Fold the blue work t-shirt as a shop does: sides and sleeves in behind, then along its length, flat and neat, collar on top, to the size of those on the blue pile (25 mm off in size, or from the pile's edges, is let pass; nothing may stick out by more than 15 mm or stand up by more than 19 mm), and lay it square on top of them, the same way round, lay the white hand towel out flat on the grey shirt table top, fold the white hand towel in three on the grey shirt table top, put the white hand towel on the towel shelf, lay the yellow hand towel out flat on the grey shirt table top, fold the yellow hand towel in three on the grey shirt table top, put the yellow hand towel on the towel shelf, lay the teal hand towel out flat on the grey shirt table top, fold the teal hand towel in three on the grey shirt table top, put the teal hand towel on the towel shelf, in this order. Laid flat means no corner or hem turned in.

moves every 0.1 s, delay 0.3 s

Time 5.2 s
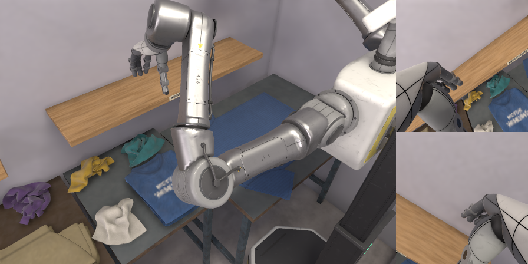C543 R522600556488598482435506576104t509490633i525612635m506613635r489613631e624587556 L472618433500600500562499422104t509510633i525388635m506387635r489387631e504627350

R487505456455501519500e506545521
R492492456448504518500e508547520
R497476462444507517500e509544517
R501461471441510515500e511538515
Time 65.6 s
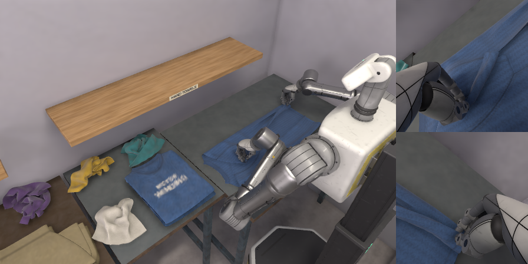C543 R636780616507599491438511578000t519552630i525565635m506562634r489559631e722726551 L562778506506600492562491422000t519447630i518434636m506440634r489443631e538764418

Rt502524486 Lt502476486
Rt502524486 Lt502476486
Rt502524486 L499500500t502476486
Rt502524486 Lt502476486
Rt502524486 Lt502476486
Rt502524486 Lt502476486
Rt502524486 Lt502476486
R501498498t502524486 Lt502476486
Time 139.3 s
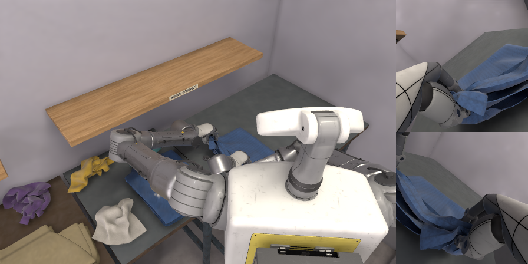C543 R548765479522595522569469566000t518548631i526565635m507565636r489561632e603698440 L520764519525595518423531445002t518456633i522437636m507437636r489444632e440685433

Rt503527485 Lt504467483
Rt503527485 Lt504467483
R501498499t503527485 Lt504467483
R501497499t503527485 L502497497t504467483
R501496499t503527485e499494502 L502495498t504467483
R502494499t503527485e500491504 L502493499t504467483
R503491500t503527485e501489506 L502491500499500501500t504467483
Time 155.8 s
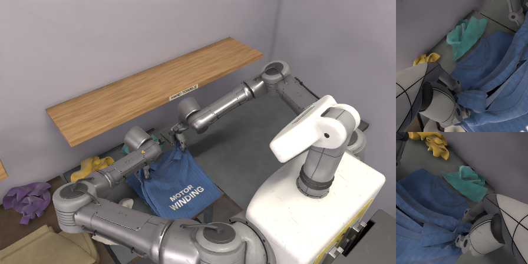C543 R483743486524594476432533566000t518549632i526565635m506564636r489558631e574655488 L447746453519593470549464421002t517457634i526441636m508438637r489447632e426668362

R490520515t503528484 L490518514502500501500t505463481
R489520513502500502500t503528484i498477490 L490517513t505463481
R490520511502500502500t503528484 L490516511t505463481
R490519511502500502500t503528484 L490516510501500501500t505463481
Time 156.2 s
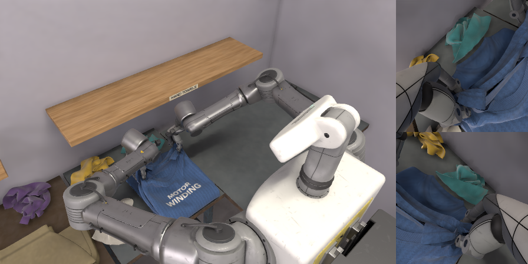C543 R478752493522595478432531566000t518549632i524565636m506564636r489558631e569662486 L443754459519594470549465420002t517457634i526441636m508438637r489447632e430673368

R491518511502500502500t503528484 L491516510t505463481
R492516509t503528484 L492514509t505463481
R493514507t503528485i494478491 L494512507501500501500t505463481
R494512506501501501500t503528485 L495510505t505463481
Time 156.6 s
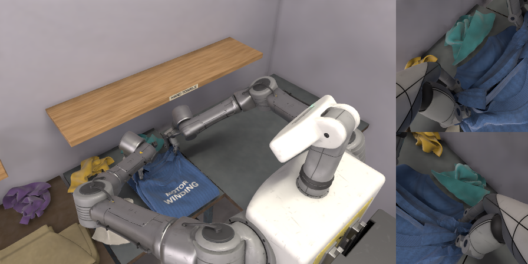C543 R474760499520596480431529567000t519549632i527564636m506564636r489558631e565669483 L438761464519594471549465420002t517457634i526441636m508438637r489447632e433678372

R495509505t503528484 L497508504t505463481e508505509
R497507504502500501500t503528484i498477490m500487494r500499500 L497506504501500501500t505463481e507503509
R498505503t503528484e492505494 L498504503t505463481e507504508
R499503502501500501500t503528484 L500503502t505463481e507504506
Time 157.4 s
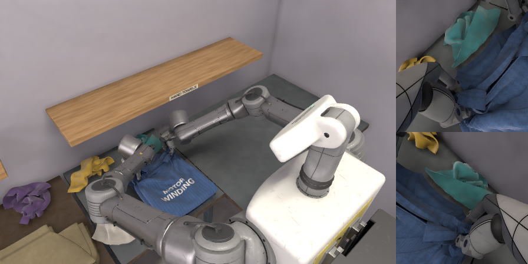C543 R470768503519596481431526567000t518549632i520565636m506563635r489557631e559675479 L435768469518594472549467420002t517457634i526441636m508438637r489447632e438681376

Rt503528484 Lt505463481
Rt503529484 Lt505463481
Rt503529484 Lt505463481
Rt503528484 Lt505463481
Rt503528484 Lt505463481
Rt503529484 Lt505463481
Rt503529484 Lt505463481
Rt503529484 Lt505463481
Rt503528484 L501500499501500501500t505463481
R501500499501500501500t503528484 L501500499502499501500t505463481
R501501499502501502500t503529484 L500501498504499502500t505463481
R501503499503501503500t503529484 L500503498506499504500t505463481
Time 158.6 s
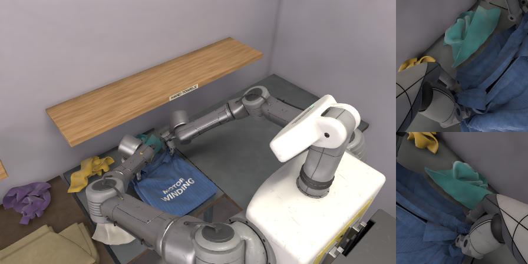C543 R470768503518597481431526568000t518549632i520565636m506563635r489557631e559675479 L435768469517594472549467419002t517457634i526441636m508438637r489447632e438681376

R500504498504501504500t503529484 L500505498506499505500t505463481
R500504498504501504500t503528484 L500505499506499504500t505463481
R500504499504502504500t503528484 L499505499507499504500t505463481
R500504499504502504500t503528484 L500506498508499505500t505463481
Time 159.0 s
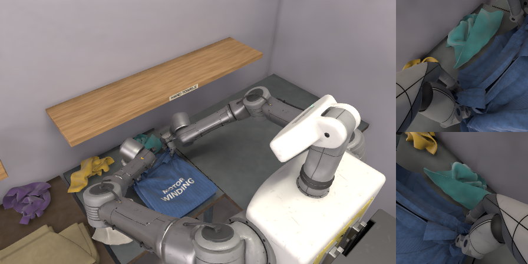C543 R469769503515598485431521569000t518549632i520565636m506563636r489557631e561677480 L435769469513597479552475418002t517457634i526440636m508438637r489446632e436683373

R500505498504501504500t503528484 L500507498507499505500t505463481
R499504499503501504500t503528484 L500507499505499503500t505463481
R499504499502500503500t503527486m500488495 L499506500504499502500t504465482i495522490m498515492
R499503500502500503500t501516493i503483494m500491496r500502500 L498506500504499502500t502477490i496514494m498511495r500498500
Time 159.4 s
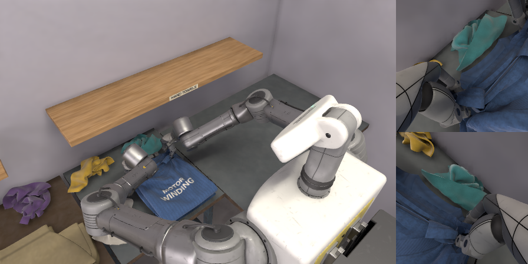C543 R469771503509599490431513572000t518549632i520565636m506563636r489557631e564679480 L434770469508599488554486417002t517457634i526440636m508438637r489446632e435687369

R498502501503500503500t499497500i503492497m501498498r500506500 L498505500504500503500t500493498i500505498m498505497r500494500
R498501502504500503500t498489502i503499499m501501499r500507500 L499504501504500503500t499505500i502497499m499498498r500493499
R498501502504500503500t498490502m501500499 L499504501505500503500t500501500i500501499m500502498r500495499
R499501502504500504500t498489502i501505501m500505500r500505500 L499503501505500503500t500503499i500498499m500499498r500493499
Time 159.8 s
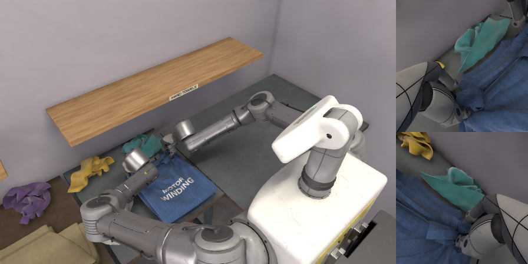C543 R468772503505600494431508572001t518547632i524564636m506563636r489559631e565682480 L434771469505600493555492417005t517459634i524438636m507437637r489443632e435689367

R500500501504500504500t498491501m500503500 L500501500504500503500m500500498r500496500
R500499501503500504500t498488501i500505500m500505500r500505500 L500502501504500504500t499504499i500495499m500496498r500495500e502505499
R500500501503500504500t498491501i500502500m500502500r500502500e501505499 L499501502505500504500t500502500i500497500m500498499r500498500
R500500501504500504500t498490501i500504500m500504501r500504500 L499501502505500503500t499504500i500495500m500494500r500495500
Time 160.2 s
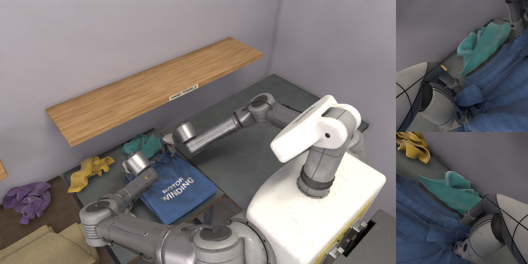C543 R467772505500600499431500572014t516536634i525566636m507566635r489566631e567684480 L433771470501600499555498417013t516465634i525436635m507435635r489435631e435692365

R500500501504500503500m500503500 L499501501505500503500t499504500i500496501m500495501r500495500
R501500501503500503500t498490500i500505500m500506500r500506500 L499501500504500503500t499507500i500494501m500493501r500493500
R500499501503500504500t499493500i500502500m500502500r500502500 L498500500504500503500t499504500i500497500m500497501r500497500
R500499502504500504500t499491500i500504500m500504500r500504500 L498500501505500503500t499507500i500495500m500496501r500495500
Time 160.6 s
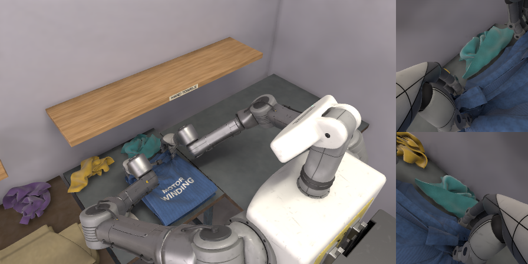C543 R466771505495600504431493572026t515528634i525571636m507571635r489571631e569686480 L433771472497600505555506417025t515470634i525430635m507429635r489429631e435693363

R500500501504500503500 L499500501505500503500t499505500i500497500m500498500r500498500
R500500501504500503500t499491500i500506500m500506500r500506500 L499501500504500503500t499507500i500495500m500495500r500495500
R500499501503500503500t499491500i500505500m500505500r500505500 L499501500504500503500t499508500i500495500m500495500r500495500
Rr500504500
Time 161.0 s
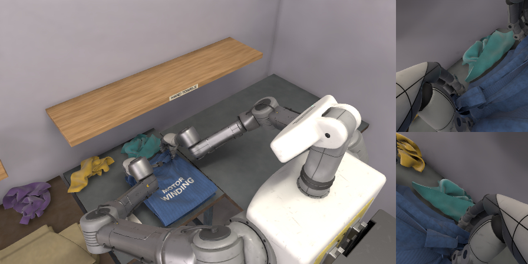C543 R465771506490599509432487572038t514522634i525575636m507576635r489576631e571688480 L432770473493599511555513417036t514476634i525424636m507424636r489424631e435696361

Lt499506500
Rt499496500
Rt500497500 Lt499504501
Rt500498500
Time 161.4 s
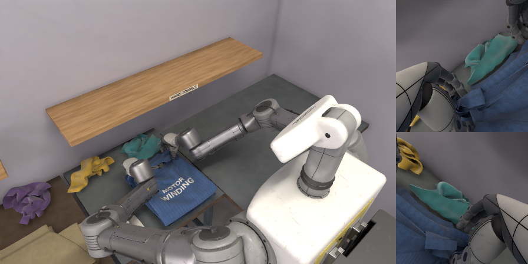C543 R465770507488599512432483571047t513517634i525580636m507580635r489581632e572690480 L431770473491599514555517418045t514480633i525419636m507419636r489419631e436697360

Rt500499500
Rt500499501 Lt499503501
Rt500499501
Rt500501501i500498500m500499500r500498500
R500502501t500507499i500495499m500497499r500494500 L498503500
R498503503t501510498i499493499m500496499r500493500 L496504502
R497503504t500507499i500496500r500494500 L495504504
R496502504500501501500t500501500m500498500r500496500 L494505504t500501501
R496502504r500497500 L493506504500499501500t500501501
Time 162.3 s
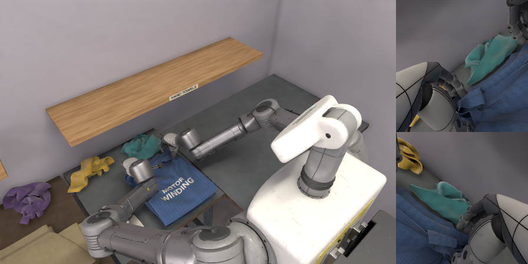C543 R465771507488599512432483571036t514525633i525575635m507578634r489576632e571690479 L431770474491599514555517418046t513481634i525419636m507419636r489419631e436697361

R496502504m500499501r500497500 L492507503t501493499i500503499m500502499r500503500
R496501505t499499501 L492507503t501485498i499506499m500503499r500507500
R495501505 L491508504t502476496i499509498m500505498
R495501505501501500500i500503500m500501500r500502500 L492507505502500501500t503471495i499511498m500506499
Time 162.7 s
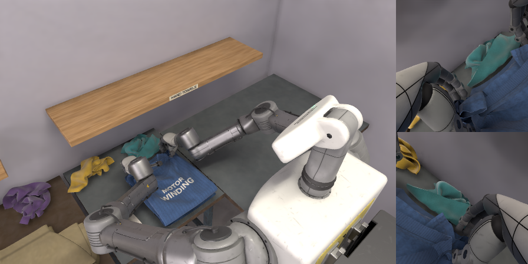C543 R463772509487599511433483572034t514525633i525574635m507576635r489571632e569691478 L430770476491599513556516418052t512488635i525420635m507420635r489419631e437697364

R496501505t500498500i500506500m500505500r500511500 L492506505502499501500t502479496i500507499r500502500
R496501505i500506500 L494503506t500494499i500502500m500503500r500504500
R497501505500501500500 L495501506t498502501i500499501m500502500r500505500
R497501505 L496501506t498504502i500498501m500501501r500504500
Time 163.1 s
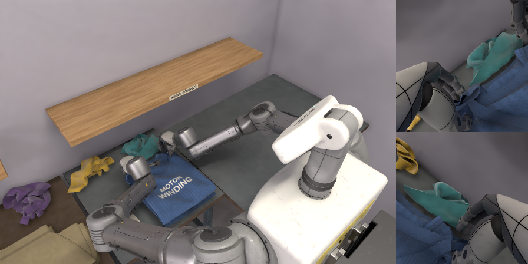C543 R461771511488599512433483573041t514521634i525577635m507577635r489574632e567691477 L427772477491599513556516419019t516464631i524432633m507426634r489426631e438698365

R497501506 L495502506t499504502r500503500
R497501506t501504499 L494502506500499500500t499502501m500501501r500502500
R497501506 L493503505r500502500
R497501506501501500500 L493504505t500499500i501499501
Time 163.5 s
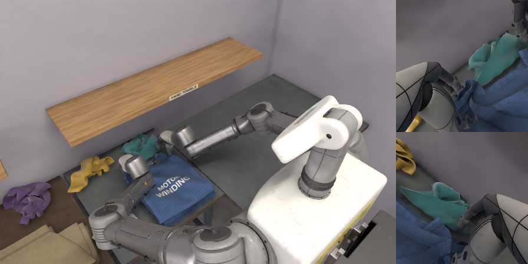C543 R460771513488599511434484573046t513518634i525581635m507580635r489581632e565691476 L425771480491599514556517419026t515471633i524430634m507428635r489431631e439698367

R496500505t501504500 L494504505
R497500503 L495505503501499501500e505501507
L496505501t501496500e504502505
hold
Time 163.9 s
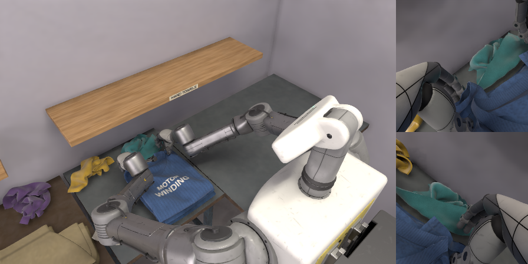C543 R459771515489599512434484574044t514520634i525581635m507580635r489581632e563691475 L423771482491599513557516419032t514477634i525429635m507429635r489433631e441697370

hold
hold
Rt500500501 Li500499500
hold
hold
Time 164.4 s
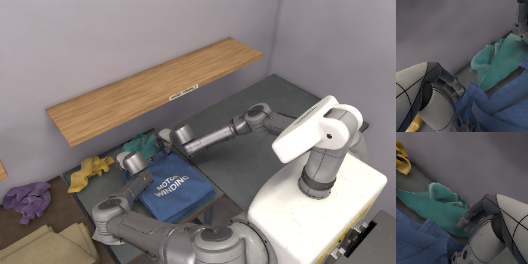C543 R459771516488599512435483574042t514522634i525581635m507580635r489581632e563692475 L423771483491599513558516420034t514479634i525428635m507429635r489433631e441696370

R498500503e494499498 L496504502
R496499506t500499500m500501500r500501500e491498496 L494503505t501495500m500499500r500499500
R494498508t499495499i500504500m500504500r500504500e489499494 L493502507t501497500i500496500m500495500r500493501
R493496507t500499499i500501500m500501500r500501500e489500494 L493500508t501495499r500491500
R495496504t500497499i500503500m500503500r500503500e492500495 L494498507t500498499i500493500m500493500r500489500
R498496502t499494500i500505500m500505500r500505500e495499497 L494496506t500500499i500492500m500492500r500489500
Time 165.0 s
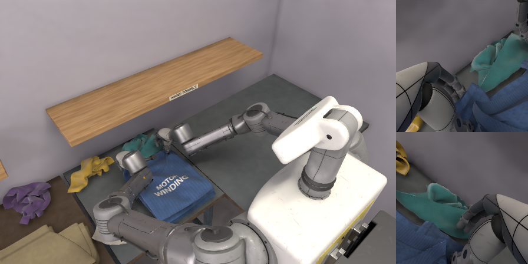C543 R457771518488599512434483574046t513519634i525582635m507582635r489582632e560690474 L421770484491599513558516420037t513480635i525427635m507427635r489431631e442695372

R500495501t499494500i500506500m500506500r500506500e496498498 L496494504t499505499i500490500m500490500r500489500
R500493500 L498494502t498509500i500490500m500490500r500490500
R500490499t500499500 L499490500t498513500i500490500m500490500r500490500
R500489498 L499488498t498513500i500492500m500492500r500492500
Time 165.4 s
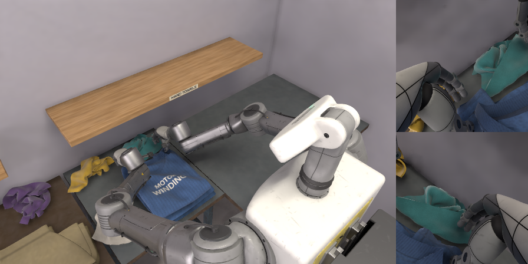C543 R455770520488599512434483574058t513514634i525587635m507587635r489588632e559690474 L419769487491599513558516420049t513482634i525417635m507417635r489416631e443695374

R501486498 L501485498t499505500
R502483497 L502483497t500499500
R505483497 L502484495
R507485496 L501486493
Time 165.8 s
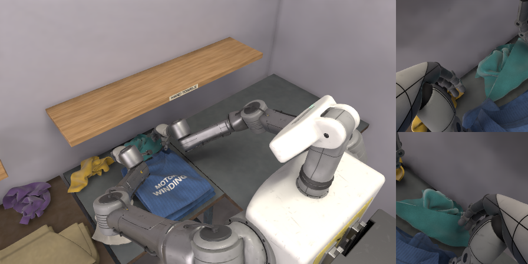C543 R455766520488599512435483574060t512513634i525589635m507589635r489589632e560687476 L418765487490599514558517420074t511496634i525406635m507406635r489406631e441693373

R509483494 L502485490
R511478493e511485510 L501480487
R513476492500500500500e513483511 L501478486
R514476492e513483510 L501477486
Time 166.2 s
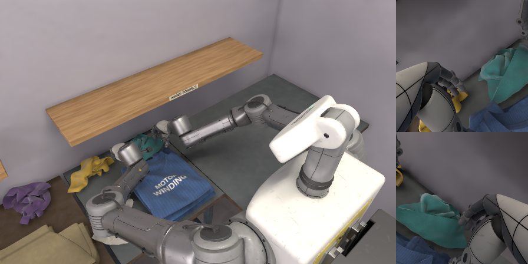C543 R457759518488599512435483574060t512513634i525589635m507589635r489589632e564683479 L419759485490599514558517420072t511493634i525406635m507405635r489405631e437689370

R513478492e512485509 L501478485
R512478493e510485507 L500478486e489484490
R510482494e508488505 L501481488
R508485496 L501484492
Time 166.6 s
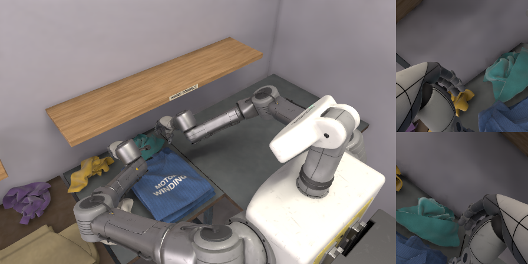C543 R462750515488598513435482574060t512513634i525589635m507589635r489589632e571676484 L419750479490598514558517420072t511493634i525406635m507405635r489405631e431684364

R505493497 L502493494
hold
hold
hold
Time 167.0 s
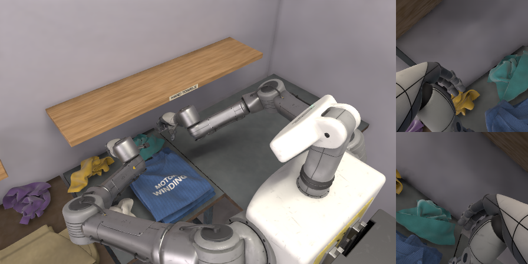C543 R465744514488598513435483574060t512513634i525589635m507589635r489589632e575671486 L419744476490599514558517420072t511493634i525406635m507405635r489405631e428680360

hold
L501498499
hold
L500498499
hold
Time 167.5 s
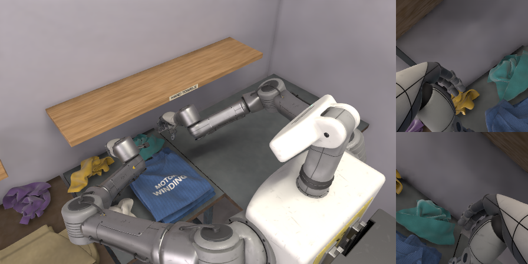C543 R465744514488599512435483574060t512513634i525589635m507589635r489589632e574671487 L419744476490599514558517420072t511493634i525406635m507405635r489405631e428679360

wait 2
L501499496t500499500
L501498492r500501500
L500497485499498500500t500499500i500501500m500501500
L500496478499497499500t500498500i500502500m500502500r500502500
